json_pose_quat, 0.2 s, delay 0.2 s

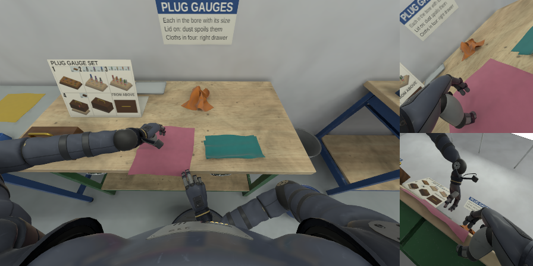R 302 56 897, 81 30 -50, 47 18 87, 47, tips 15 16 124, 24 78 125, 6 77 125, -10 41 66, -22 39 60. L 476 196 950, 12 -3 -99, -97 23 -12, 47, tips 15 -16 124, 24 -78 125, 6 -78 125, -10 -40 66, -22 -39 60. Base. Head 0 54. Camera 124 0 1493, 58 0 -81, 0 -100 0
{"right": {"position": [0.302, 0.056, 0.897], "rotation": [0.287, 0.492, 0.712, 0.410], "gripper": 0.047, "thumb": [0.015, 0.016, 0.124], "index": [0.024, 0.078, 0.125], "middle": [0.006, 0.077, 0.125], "ring": [-0.010, 0.041, 0.066], "little": [-0.022, 0.039, 0.060]}, "left": {"position": [0.476, 0.196, 0.950], "rotation": [0.036, -0.618, 0.784, -0.049], "gripper": 0.047, "thumb": [0.015, -0.016, 0.124], "index": [0.024, -0.078, 0.125], "middle": [0.006, -0.078, 0.125], "ring": [-0.010, -0.040, 0.066], "little": [-0.022, -0.039, 0.060]}, "base": [0.000, 0.000, 0.000], "head": [0.002, 0.949]}

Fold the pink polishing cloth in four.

{"right": {"rotation": [0.288, 0.492, 0.712, 0.410], "middle": [0.006, 0.078, 0.125], "little": [-0.021, 0.039, 0.059]}, "left": {"position": [0.413, 0.235, 0.955], "rotation": [0.117, -0.601, 0.775, -0.157], "little": [-0.021, -0.039, 0.059]}}
